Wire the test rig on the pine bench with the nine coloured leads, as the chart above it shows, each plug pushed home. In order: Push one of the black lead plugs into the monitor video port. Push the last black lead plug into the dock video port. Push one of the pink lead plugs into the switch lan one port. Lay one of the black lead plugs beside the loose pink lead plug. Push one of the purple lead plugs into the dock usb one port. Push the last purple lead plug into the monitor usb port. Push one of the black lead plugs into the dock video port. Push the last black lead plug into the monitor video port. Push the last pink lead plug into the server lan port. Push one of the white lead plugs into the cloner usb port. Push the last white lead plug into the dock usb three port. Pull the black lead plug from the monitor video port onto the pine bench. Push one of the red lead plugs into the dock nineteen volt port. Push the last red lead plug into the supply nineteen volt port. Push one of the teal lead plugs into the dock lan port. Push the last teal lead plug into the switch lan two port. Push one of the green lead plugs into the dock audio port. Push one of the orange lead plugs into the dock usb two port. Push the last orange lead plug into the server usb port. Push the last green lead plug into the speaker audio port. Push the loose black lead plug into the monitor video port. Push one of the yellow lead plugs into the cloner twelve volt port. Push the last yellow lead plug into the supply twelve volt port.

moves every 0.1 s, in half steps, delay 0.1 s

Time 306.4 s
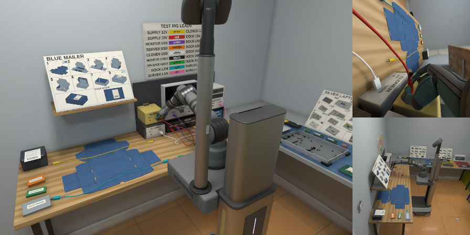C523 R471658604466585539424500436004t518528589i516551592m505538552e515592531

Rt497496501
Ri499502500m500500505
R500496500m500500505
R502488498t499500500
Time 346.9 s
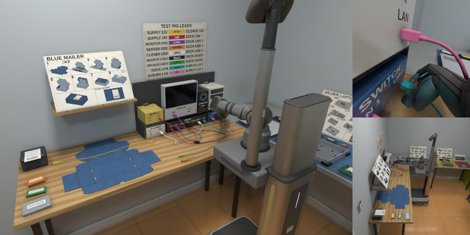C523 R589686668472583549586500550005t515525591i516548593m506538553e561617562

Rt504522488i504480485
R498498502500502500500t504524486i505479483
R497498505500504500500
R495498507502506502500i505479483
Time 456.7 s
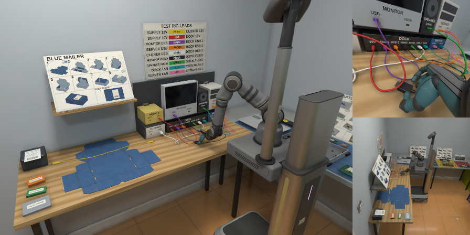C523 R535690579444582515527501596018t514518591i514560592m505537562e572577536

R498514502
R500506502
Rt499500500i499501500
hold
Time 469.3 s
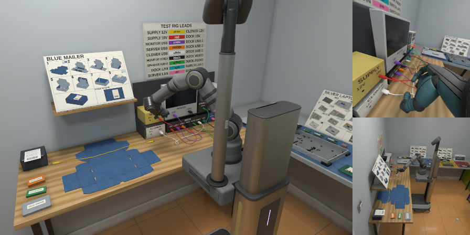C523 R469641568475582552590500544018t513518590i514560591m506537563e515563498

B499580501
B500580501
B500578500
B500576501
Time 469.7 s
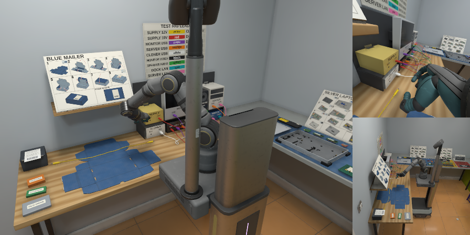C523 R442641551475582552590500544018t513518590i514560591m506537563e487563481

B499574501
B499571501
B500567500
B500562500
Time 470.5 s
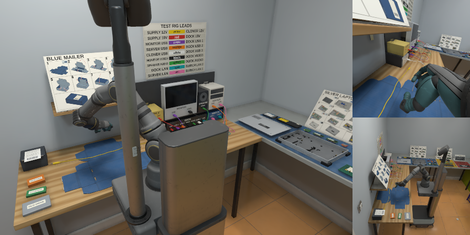C523 R397641524474582552589499545018t513518590i514560591m506537563e444563455

B499536500
B500529500
B500522500
B500515500
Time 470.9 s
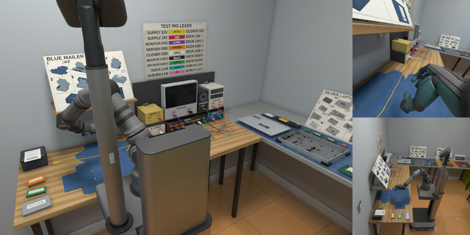C523 R385641517474581552589499545018t513518590i514560591m506537563e433563449

B500509500
hold
hold
hold
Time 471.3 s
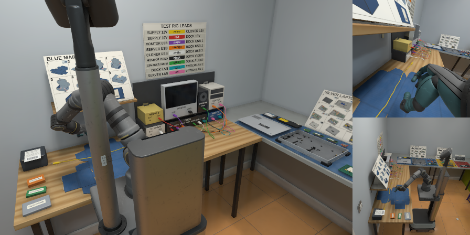C523 R382641516474582552589500545018t513518590i514560591m506537563e431563448

hold
hold
R500508502500494500500t501503500i500498500
R500520502500486500500t501506499i501495499m500500499
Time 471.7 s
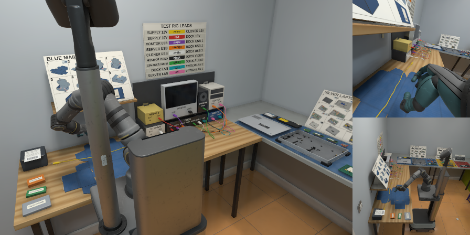C523 R382641516474582552589500545018t513518590i514560591m506537563e431563448

R500540502500478500500t500502500i500498500m499500500
R498556500500472500500t500503499i500497499
R494570501500466500500t501509497i502490496m500500498
R490576500500460500500t500499500i500499500m501500500
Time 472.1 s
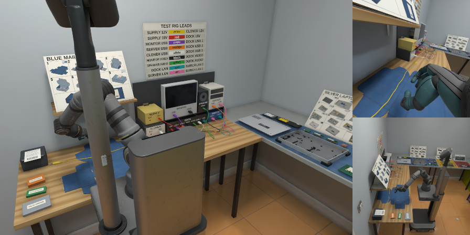C523 R381649516468581548583499556011t514522590i514556591m505537562e431564448

R485574497498458500500t501505499i501494499m500500499
R478568492498456500500t500496502i499505503m500500501
R471558487498456500500
R463550484500454500500
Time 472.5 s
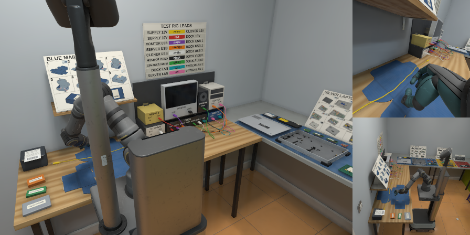C523 R378662514457582538566499575007t515525590i515553591m505537562e427567449

R456540479500454500500
R449532477500454502500i500501500
R442522474498456500500
R436514471498456500500
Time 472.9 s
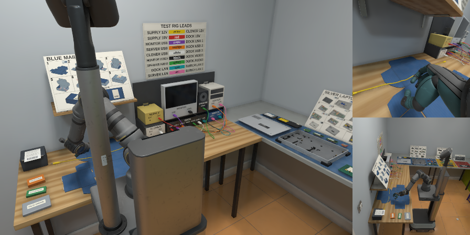C523 R369669510448582525542499591011t514523590i515556592m505537562e424570449

R427506468498456500500
R425502467500454502500
R423500469500454502500
R426502475500454502500
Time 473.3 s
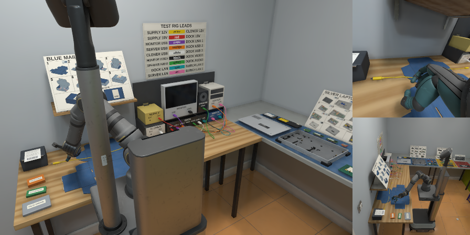C523 R356670504444582510516500599011t514523590i515557592m505537562e422572450

R432506492500456500500
R441514512500456500500
R452522539498456500500
R462528560498458502500
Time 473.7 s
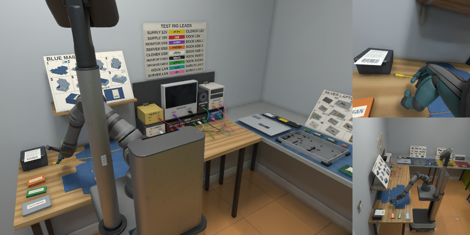C523 R344672502444582494489499599011t514523590i515557592m505537562e421577457

R465530579498464502500
R467528589500470502500
R469528589500480502500
R474528580500488502500
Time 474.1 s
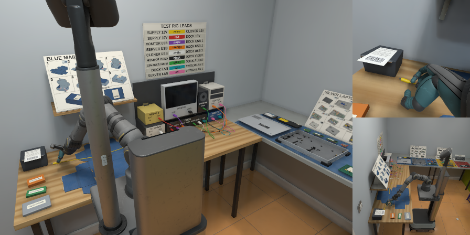C523 R338678514447583482468500595011t514523590i515557592m505537562e424589472

R481528554
R489526530
R496518511
hold
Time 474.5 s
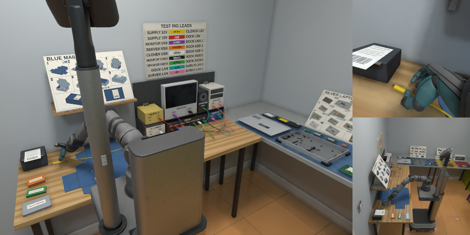C523 R334683523447582480464500593011t514523590i515557592m505537562e424598476

hold
hold
hold
R492506499
R481514497
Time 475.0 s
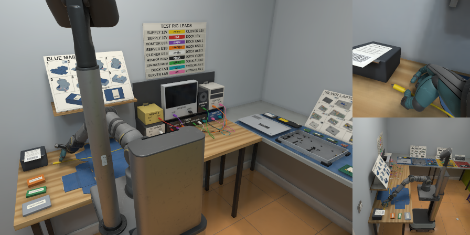C523 R334684523446582480465500594011t514523590i515557592m505537562e423599477

R475522494
R477526494498502500500
R483526497
R491526497
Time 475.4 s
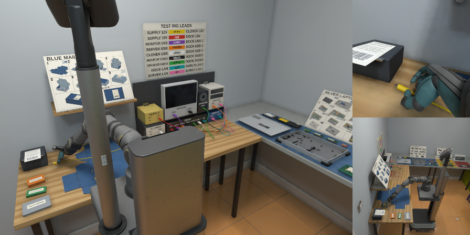C523 R330688523446582480465500594011t514523590i515557592m505537562e420605474

R496520499
R500514500
R500506500
hold
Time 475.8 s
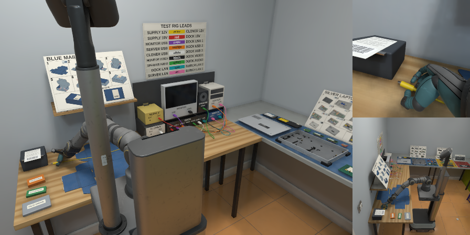C523 R329691522446582480465500594011t515523590i515556591m505537562e419608474

R502506500500500500500
Ri499500500m500500501
hold
hold
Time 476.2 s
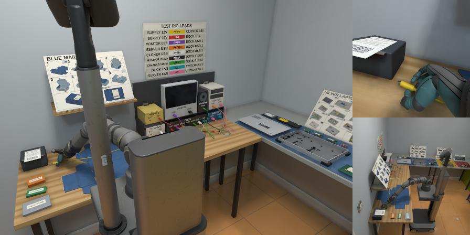C523 R329691522446582480465500594011t515523590i514556591m505537562e419608474

Rt499499500
hold
Ri499501501
Rt499500501
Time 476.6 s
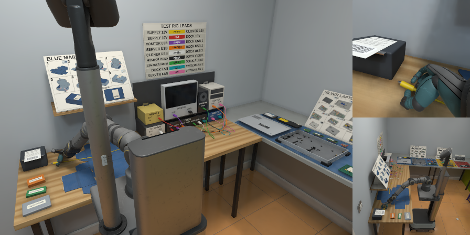C523 R329691522446582480465500594012t515522590i514556591m505537563e419608474

R502506500t499503501i500497501
Rt500504501i501496501
Rt500505500i501495500
Ri501495500
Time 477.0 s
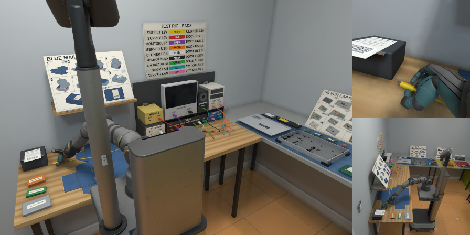C523 R329691522446582480465500594008t515524591i515553592m505537563e419608474

Ri500495500
Ri500495500
Rt499497500i500495500
Rt500503498i501496498m500500499
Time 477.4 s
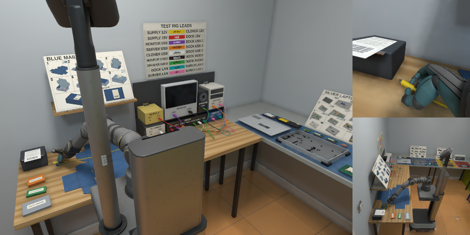C523 R329691522446582480465500594004t515526591i515549592m505537563e419608474

Rt500512494i502489493m500500497
Rt502520489i504484488
R502500500t502520489i503484488m500500497
R502484498t502521489i502482488m500500497
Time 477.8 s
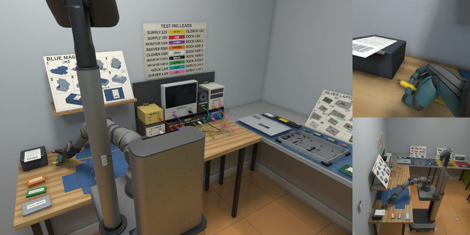C523 R329691522446582480465500594001t516528589i517547591m505537560e419608474

R505466491
R514448473t502517491i504484489m500500497
R521442447t502512494i503487492
R524442419t501509496i502490494m500500497
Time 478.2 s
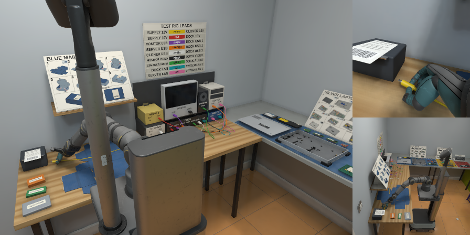C523 R330686519446582480465500594000t515529590i516547591m505537557e420598473

R520446395t501511495i502489493
R501454380t502513493i503487491m500500498
R486464375t502516491i502485489m500500498
R480468376500504500500t503518490i502483488m500501498
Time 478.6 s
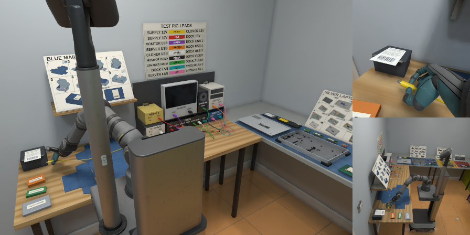C523 R332677501446582480466500594001t514529590i516547591m505537554e419584462

R499472394500506500500t504519488i504482486
R547472443500512500500
R594478493500516498500
R625480527500518498500
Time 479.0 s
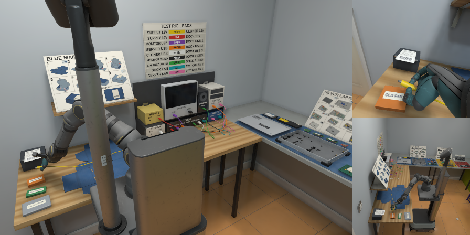C523 R335672486445582483470500595001t515529589i516547591m505538553e420575451

R632482535500520498500
R632480535500520500500
R632480535500520500500
R632482535500520500500
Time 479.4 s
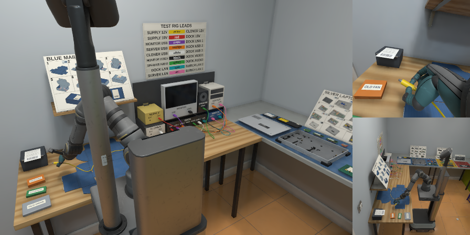C523 R357668491443582490482500598001t516529589i516547591m505538553e432565453

R633482537498520498500
R631484540498522498500
R628486546500524500500
R625494553500526500500
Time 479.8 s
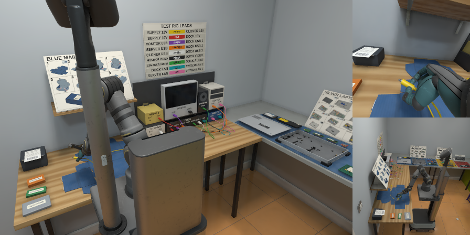C523 R380665498442582497494500600001t516529589i516547591m505538553e443559453

R620498560500528500500
R616504569500532498500t502518489
R613506573500534498500t501514493i503485490
R609510578500536500500t501510496i502489493m500500499
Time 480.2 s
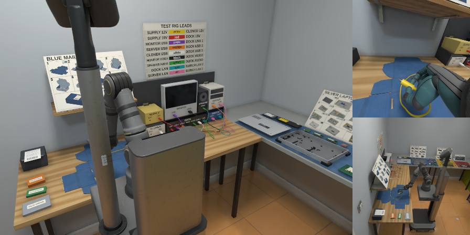C523 R401665509443582507512500599001t516529589i516547591m505538553e449557455

R610510580500536500500t501507497i502491495
R608510582500536500500
R606510581500536498500t501509496i500491494
R606512581500536498500
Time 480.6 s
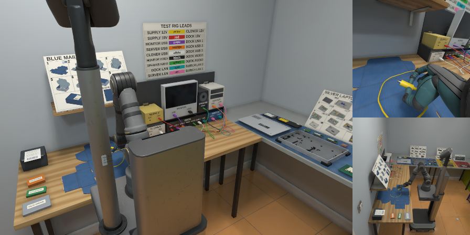C523 R421667523445582519533500594002t515528590i520546592m505538552e452559461

R606510581500536500500i498490493m500500501
R608510580500536500500t503511495
R608510580502538500500t503512494i499489492
R606512581502538498500t503509496i500491494
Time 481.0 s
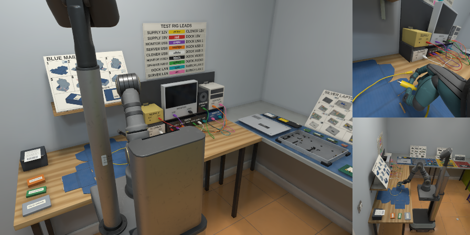C523 R439669537451582530553501585002t515528590i517547591m505538552e455562467

R600514582500536498500t503512495i501489493
R588518586500534500500t503514493i502487491
R572522587500530500500t503516491i502485489e486546547
R554526586502528500500t503518490i504484489
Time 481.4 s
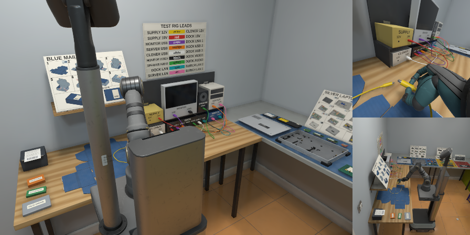C523 R457671553458582540570501571001t516528590i516546591m505538553e456568475

R535526585502524498500t502520489i504483487
R523530585502522500500
R513532585500520500500t502519489i504482486
R509536586500520500500
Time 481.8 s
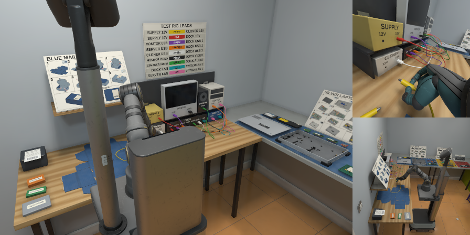C523 R464677568465582546580500560001t516529590i516547591m505538553e450579483

R502534581500516498500
R496528570502512498500
R492520556502508500500
R486514545502506500500
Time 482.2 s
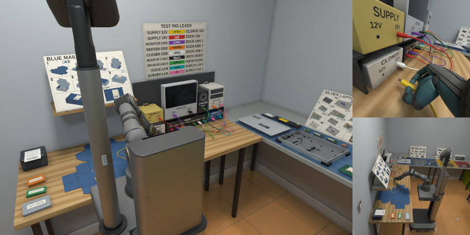C523 R465682582470582548585500552001t517529590i516547591m505538553e442594487

R484512537
R483510531
R486508525t501514493i503485490
R491504516t501515492
